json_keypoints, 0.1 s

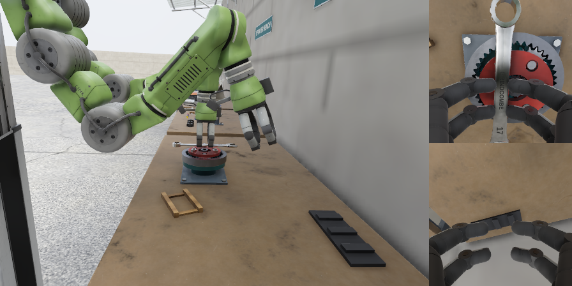R 547 -353 197, 40 -13 -91, 48 87 8, 25, tips 18 -21 131, 18 21 130, -18 20 131, -18 -20 131. L 502 -34 102, 0 0 -100, 26 97 0, 12, tips 19 15 130, 18 -13 130, -18 -13 130, -18 15 130. Base. Camera 257 -848 346, 31 91 -26, 95 -31 5
{"right": {"points": [499.0, -336.5, 305.8, 536.3, -372.3, 195.1, 558.1, -332.9, 198.9], "thumb": [18.0, -20.6, 130.6], "index": [18.4, 20.6, 130.5], "middle": [-18.4, 19.9, 130.6], "ring": [-18.4, -20.0, 130.6]}, "left": {"points": [502.3, -34.4, 222.2, 506.4, -18.8, 102.2, 498.2, -49.8, 102.2], "thumb": [18.5, 15.1, 129.7], "index": [18.4, -12.9, 130.0], "middle": [-18.4, -13.5, 129.6], "ring": [-18.4, 14.6, 130.1]}, "base": [0.0, 0.0, 0.000]}

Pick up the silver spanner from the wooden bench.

{"right": {"points": [498.9, -336.1, 305.8, 536.2, -372.1, 195.2, 558.0, -332.6, 199.0], "thumb": [18.0, -20.5, 130.6], "index": [18.4, 21.2, 130.4], "middle": [-18.4, 20.1, 130.7], "ring": [-18.4, -20.2, 130.4]}, "left": {"points": [502.6, -34.4, 216.5, 505.8, -20.6, 96.6, 499.1, -47.8, 96.5], "thumb": [18.5, 13.3, 128.5], "index": [18.4, -9.9, 128.6], "middle": [-18.4, -9.4, 127.6], "ring": [-18.4, 8.6, 126.3]}}
